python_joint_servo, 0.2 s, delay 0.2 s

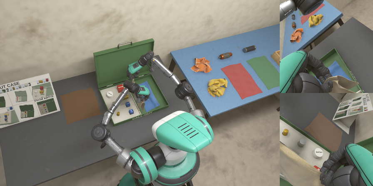R joints 94 23 -60 51 -82 87 128, 631 -106 212, 1 0 -100, 18 98 0, 0, tips 16 44 122, 21 57 125, 4 54 125, -12 51 122, -28 53 110. L joints 93 22 -67 91 106 -79 -31, 439 -69 216, -1 -1 -100, 18 98 -1, 0, tips 16 -44 122, 21 -58 125, 4 -57 124, -13 -53 122, -28 -55 109. Torso joints 238. Base. Camera -195 556 1637, 41 -37 -83, -53 -84 12
right.servo_j([1.644, 0.395, -1.040, 0.888, -1.432, 1.520, 2.242])
right.gripper.move(0.000)
right.move_thumb(0.016, 0.044, 0.122)
right.move_index(0.021, 0.057, 0.125)
right.move_middle(0.004, 0.054, 0.125)
right.move_ring(-0.012, 0.051, 0.122)
right.move_little(-0.028, 0.053, 0.110)
left.servo_j([1.618, 0.383, -1.171, 1.589, 1.842, -1.381, -0.536])
left.gripper.move(0.000)
left.move_thumb(0.016, -0.044, 0.122)
left.move_index(0.021, -0.058, 0.125)
left.move_middle(0.004, -0.057, 0.124)
left.move_ring(-0.013, -0.053, 0.122)
left.move_little(-0.028, -0.055, 0.109)
torso.move(0.238)
base.move(0.000, 0.000, 0.000)

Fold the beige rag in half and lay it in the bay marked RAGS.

right.servo_j([1.640, 0.379, -1.043, 0.821, -1.434, 1.516, 2.188])
right.move_thumb(0.016, 0.053, 0.119)
right.move_index(0.021, 0.049, 0.122)
right.move_middle(0.004, 0.052, 0.123)
right.move_ring(-0.012, 0.052, 0.122)
left.servo_j([1.608, 0.352, -1.187, 1.550, 1.819, -1.362, -0.543])
left.move_thumb(0.017, -0.052, 0.119)
left.move_index(0.021, -0.050, 0.122)
left.move_middle(0.004, -0.055, 0.123)
